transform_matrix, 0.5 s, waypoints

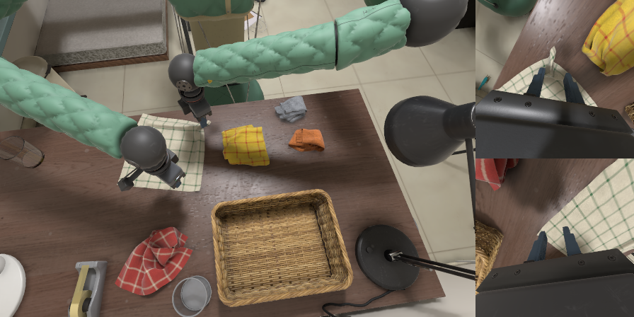R 764 -161 90, 0 1 -100, -65 -76 -1, 32. L 559 -78 75, 0 0 -100, 88 48 0, 37. Base. Camera 997 16 740, -40 2 -92, 9 100 -1
right matrix: 0.762 -0.647 0.003 0.764 -0.647 -0.762 0.005 -0.161 -0.001 -0.006 -1.000 0.090; gripper: 0.032
left matrix: -0.483 0.875 -0.003 0.559 0.875 0.483 -0.002 -0.078 0.000 -0.003 -1.000 0.075; gripper: 0.037
base: 0.000 0.000 0.000

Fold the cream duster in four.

right matrix: 0.985 -0.171 0.000 0.743 -0.171 -0.985 0.001 -0.212 0.000 -0.001 -1.000 0.096; gripper: 0.037
left matrix: -0.336 0.942 0.000 0.579 0.942 0.336 0.002 -0.078 0.002 0.000 -1.000 0.077; gripper: 0.039
